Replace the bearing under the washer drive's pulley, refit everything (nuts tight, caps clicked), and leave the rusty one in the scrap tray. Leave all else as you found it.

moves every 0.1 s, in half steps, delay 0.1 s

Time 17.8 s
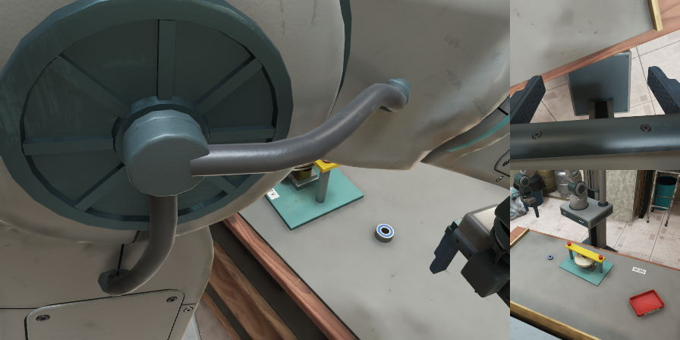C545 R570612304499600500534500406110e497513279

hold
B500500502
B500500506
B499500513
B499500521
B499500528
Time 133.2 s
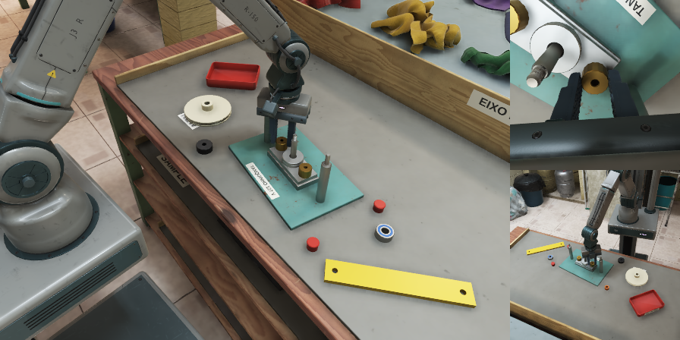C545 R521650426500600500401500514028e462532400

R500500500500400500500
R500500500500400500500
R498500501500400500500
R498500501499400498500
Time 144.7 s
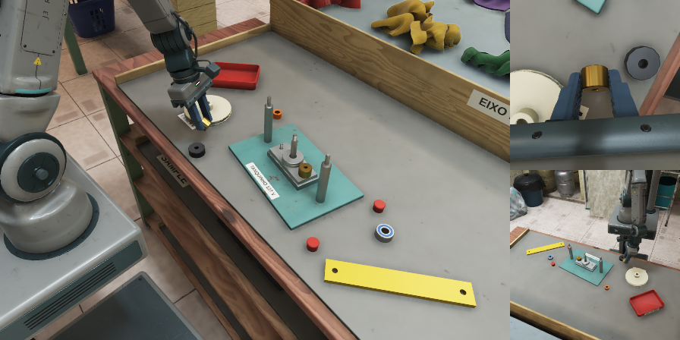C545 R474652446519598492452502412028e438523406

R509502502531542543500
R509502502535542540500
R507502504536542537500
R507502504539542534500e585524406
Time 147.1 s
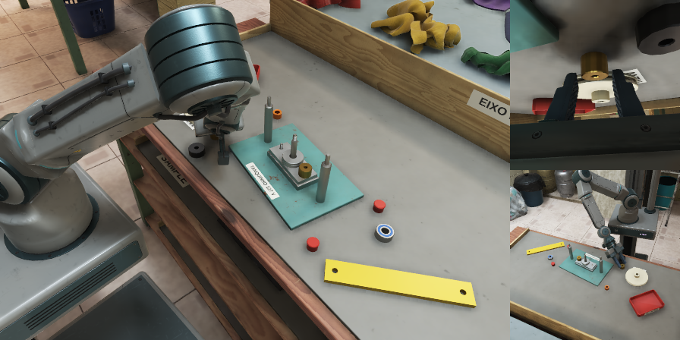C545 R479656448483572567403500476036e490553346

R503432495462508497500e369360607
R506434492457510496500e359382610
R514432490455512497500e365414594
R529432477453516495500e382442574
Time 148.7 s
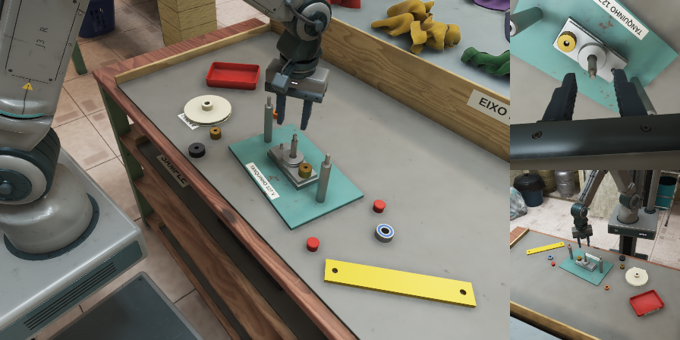C545 R526625409499600503407498536039e457521375

R537538470495512497500
R520544484
R507536496498502499500
R500520500
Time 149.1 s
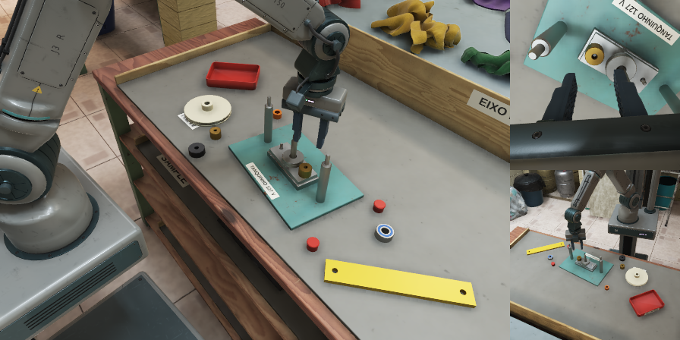C545 R533632404500600500409500543039e464525375

hold
hold
R498500501
R501506502
R500520500
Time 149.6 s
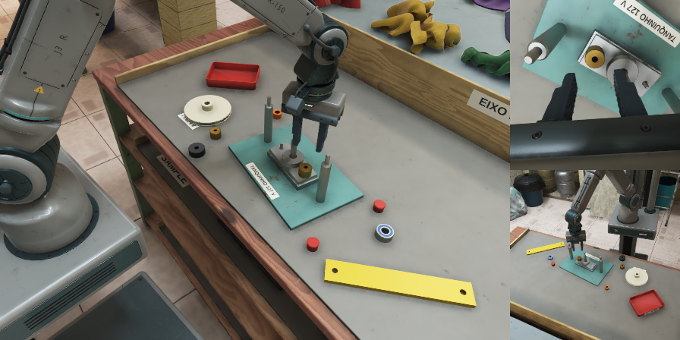C545 R533634404500600500410500543039e465526376

R500538500
R500552500
R500558500
R500550500
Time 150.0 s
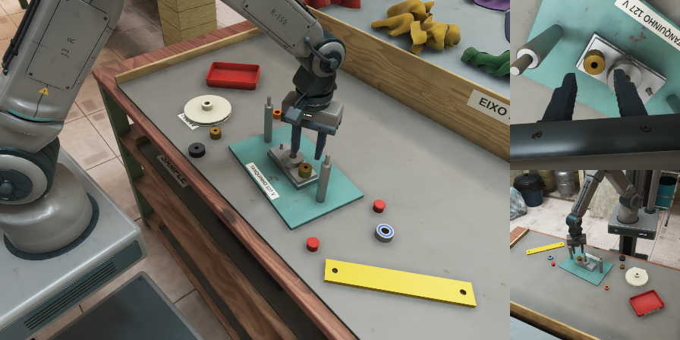C545 R533641404500600500410500543039e468529377

R500536500
R500522500
R500516500e510508493
R500508500e506504492
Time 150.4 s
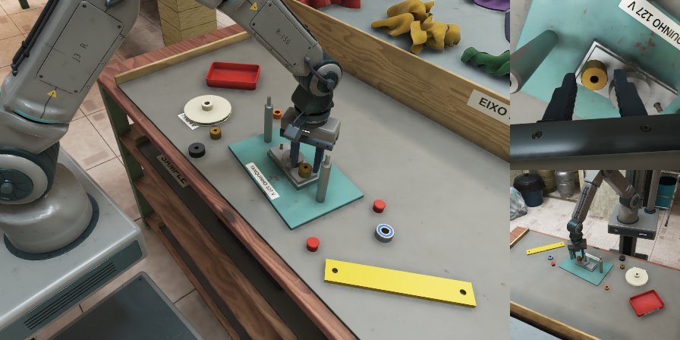C545 R533649404500600500410500543039e472532379

Re501500498
hold
hold
R499500498500500500461
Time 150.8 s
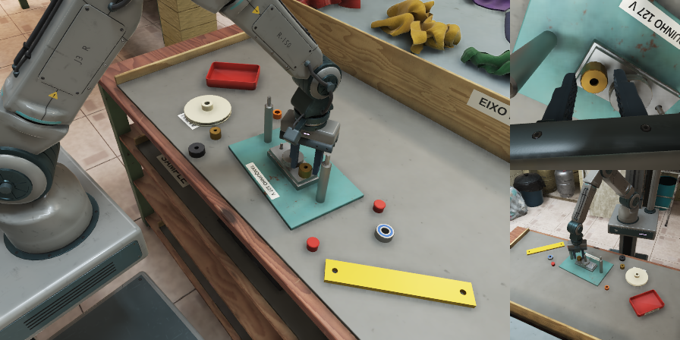C545 R533651404500600500410500543039e473533378

hold
hold
hold
hold
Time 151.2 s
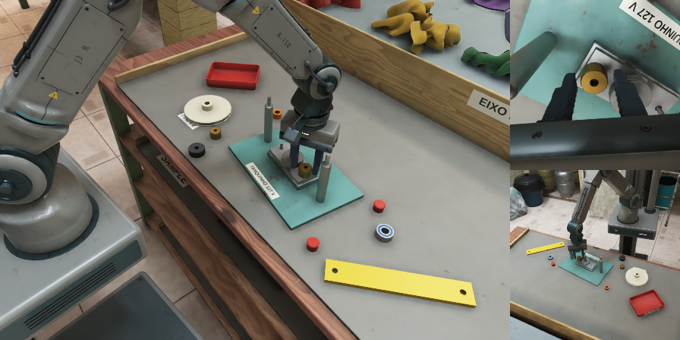C545 R533651404500600500410500543038e473533378

hold
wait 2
R501500502500458500500
R501500502500416500500
R499500502500400500500
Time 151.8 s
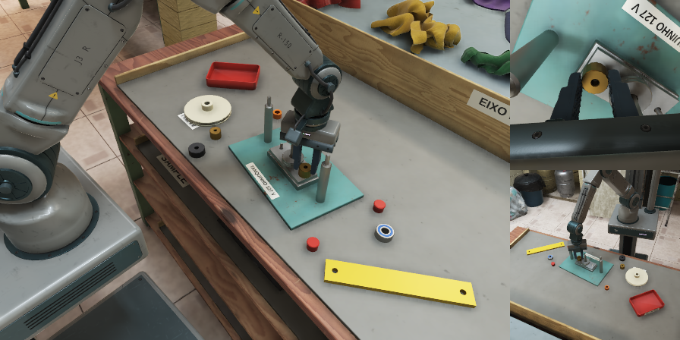C545 R533651404500600500403500523028e474533376

R499500502500400500500
R498500501500400500500e512508463
R498500501500398500500
R496500501500398500500
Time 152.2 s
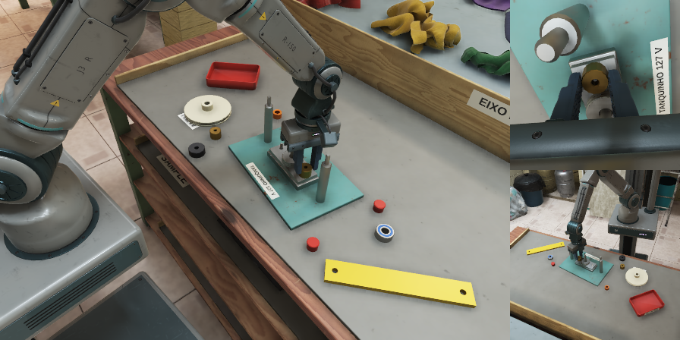C545 R533651404500600500413500451028e476534369

R496500501500400500500e512510463
R496500501500400500500
R496500501500406500500
R496500501500440500500
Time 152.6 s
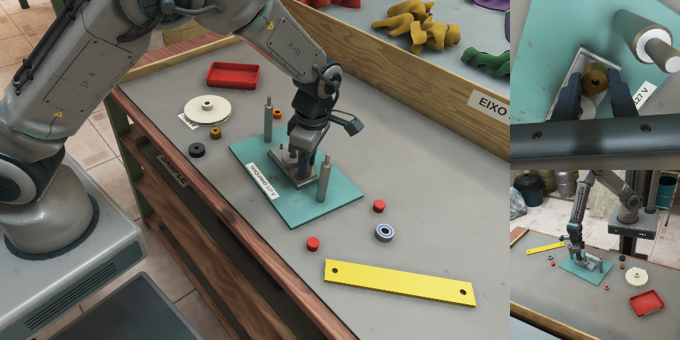C545 R533650404501600500461500408028e478536363

hold
hold
hold
R496500499500500500510
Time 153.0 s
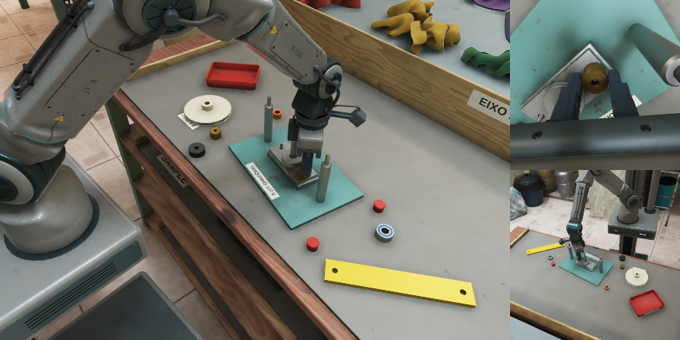C545 R533650404501600500487500401028e479537361

R496500499500500500509
hold
hold
R500500500501524502500
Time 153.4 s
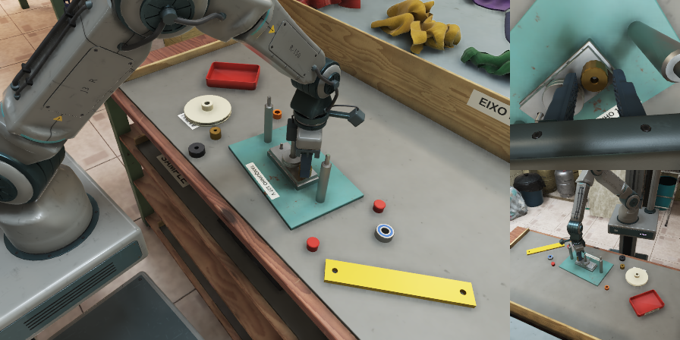C545 R533650404501600500487500401037e479537361

R500500500501562502500e496494516
R501500502500590500500
R500500500500600500500
R500500500500602500500e488490531
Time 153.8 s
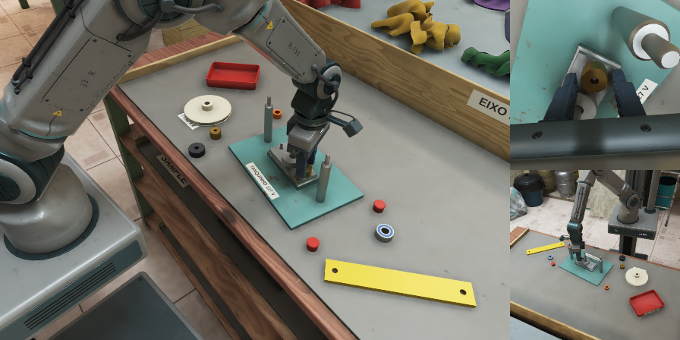C545 R533651404500600500442500419037e478536364

R500500500500602500500
R499500498500600500500
R500498500500600500500
R500498500500600500500
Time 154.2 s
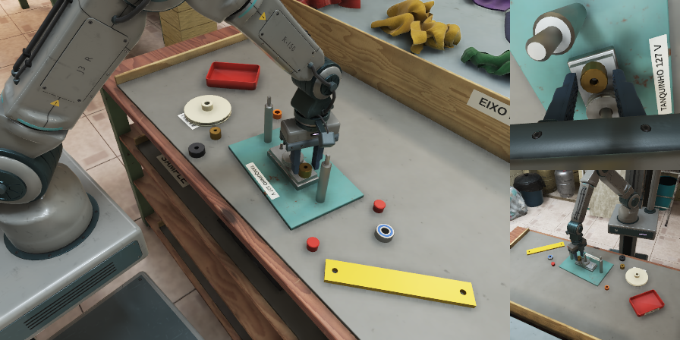C545 R533650404500600500401500490037e475533374

R500500500500600500500e491496526
R500500500500578500500
R500500500500538500500
R500500500
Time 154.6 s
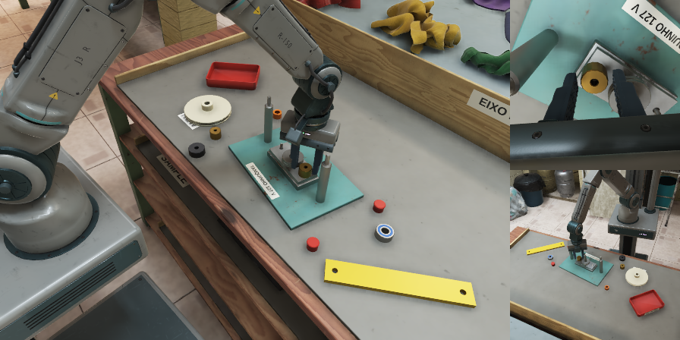C545 R533650404500600499409500542037e473533378

R500500500500500500500
R499500498500500500463
R500500500
hold
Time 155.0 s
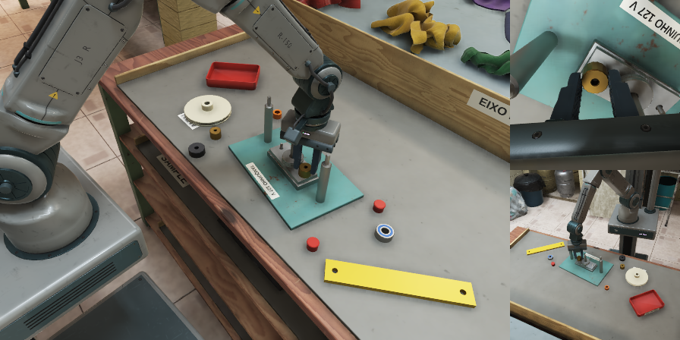C545 R533650404500600500410500543028e473533378

hold
R498500501500476500500
R498500501500434500500
R498500501500406500500
R498500501500396500500
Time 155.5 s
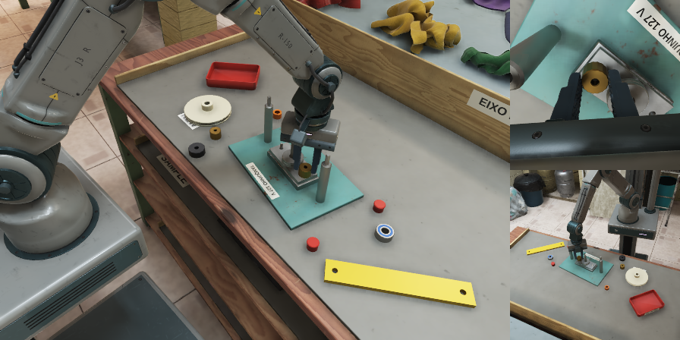C545 R533650404500600500401500513028e474533375

R498500501500394500500e511508461
R498500501500394500500
R498500501500394500500
R498500501500394500500
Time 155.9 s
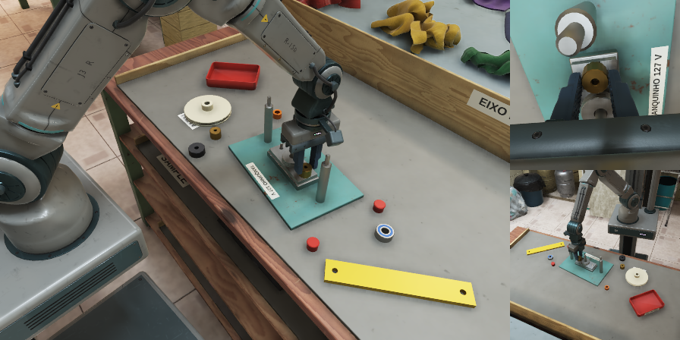C545 R533650404500600500414500448028e476534369

R498500501500416500500e511508467
R496500501500458500500
R496500501500488500500
hold
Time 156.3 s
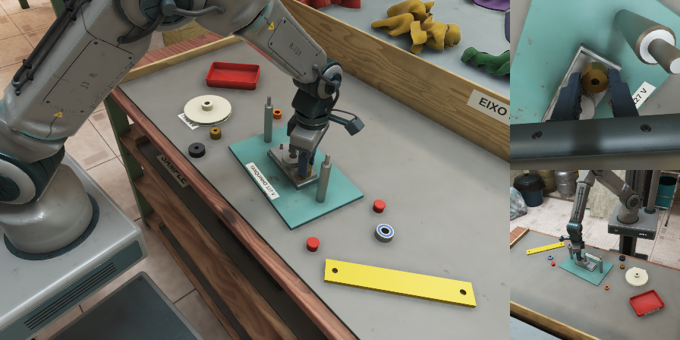C545 R533650404500600500456500410028e478536364

hold
R496500501500500500510
R496500501500500500509
hold
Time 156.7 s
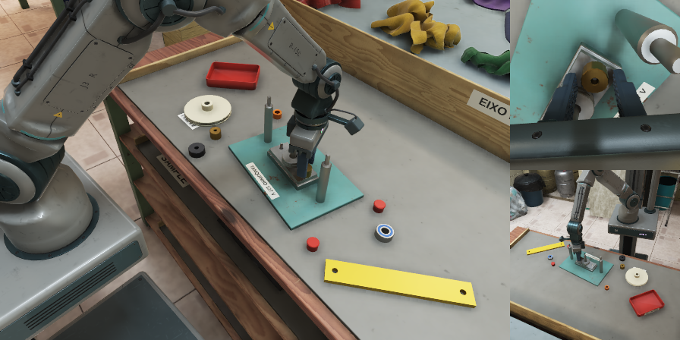C545 R533650404500600500457500410037e478536364

hold
R501500498
R499498498
R500498500500524500500
R500498500500564500500
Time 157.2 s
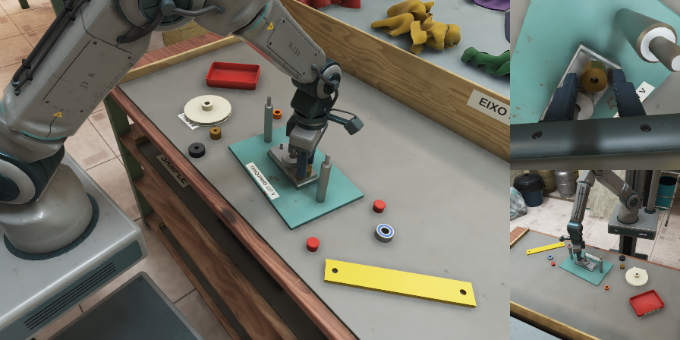C545 R533650404500600500455500411037e478536364

R500500500500594500500
R500500500502604499500e490492530
R500500500502604499500
R500500500500604500500
